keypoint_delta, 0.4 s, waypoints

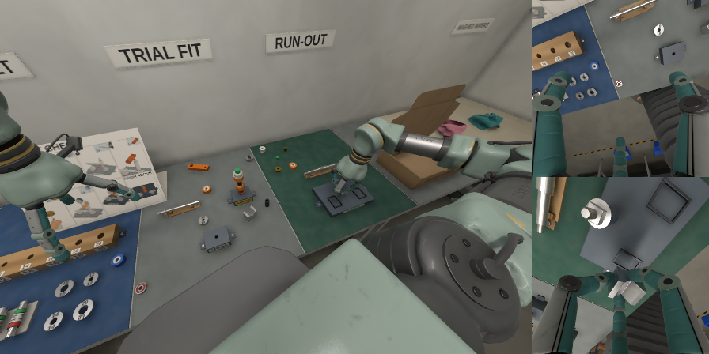R 272 515 418, -10 99 1, 37 4 -93, 24, tips 0 -18 143, 19 9 145, -20 9 145. L -366 323 194, -1 100 0, 83 0 55, 142, tips 0 82 147, 71 -41 147, -71 -41 147. Base. Camera 614, 0 73 68, 100 0 0

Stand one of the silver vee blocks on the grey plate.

R610512534499500486488499513t500523487i460483469m540483469 L500500500500500500500500500 B500500500
